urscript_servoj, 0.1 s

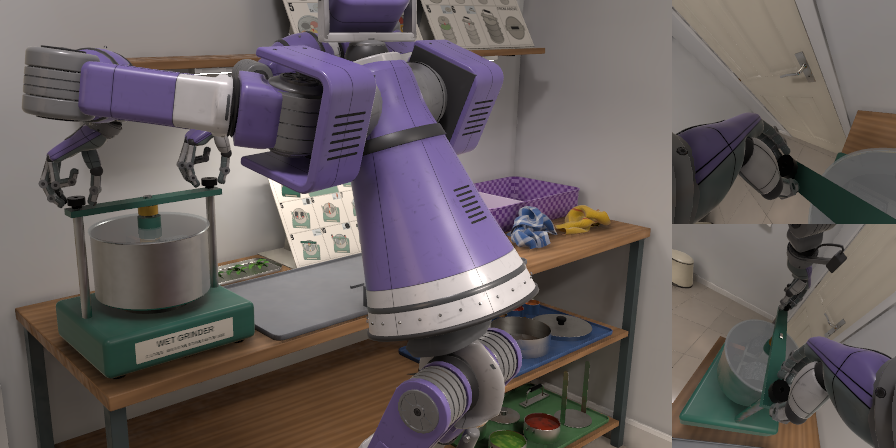R joints 131 38 -113 110 97 -40 9, 470 -22 314, 0 -1 -100, 48 88 -1, 37, tips 14 20 125, 24 73 125, 6 72 125, -10 40 65. L joints 123 49 -104 109 61 -92 104, 528 240 313, 1 -1 -100, -72 -69 0, 37, tips 15 -20 125, 23 -72 125, 6 -73 125, -10 -40 66. Torso joints 480. Base. Camera -653 978 610, 60 -76 -26, -78 -62 0
servoj([2.2865, 0.6651, -1.9753, 1.9143, 1.6967, -0.6904, 0.1484]) # right
rq_move(156) # right
set_thumb([0.014, 0.020, 0.125]) # right
set_index([0.024, 0.073, 0.125]) # right
set_middle([0.006, 0.072, 0.125]) # right
set_ring([-0.010, 0.040, 0.065]) # right
servoj([2.1539, 0.8567, -1.8206, 1.9071, 1.0671, -1.6023, 1.8198]) # left
rq_move(157) # left
set_thumb([0.015, -0.020, 0.125]) # left
set_index([0.023, -0.072, 0.125]) # left
set_middle([0.006, -0.073, 0.125]) # left
set_ring([-0.010, -0.040, 0.066]) # left
set_torso([0.480])
set_base([0.000, 0.000, 0.0000])

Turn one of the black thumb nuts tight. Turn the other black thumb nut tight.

servoj([2.0440, 0.6668, -1.6892, 1.7400, 1.9433, -0.9309, -0.4737]) # right
set_thumb([0.015, 0.020, 0.125]) # right
set_index([0.024, 0.072, 0.126]) # right
set_ring([-0.010, 0.040, 0.066]) # right
servoj([2.1590, 0.7246, -1.8431, 1.7600, 1.1934, -1.7810, 2.1183]) # left
set_thumb([0.015, -0.021, 0.125]) # left
set_base([0.000, 0.000, -0.0001])
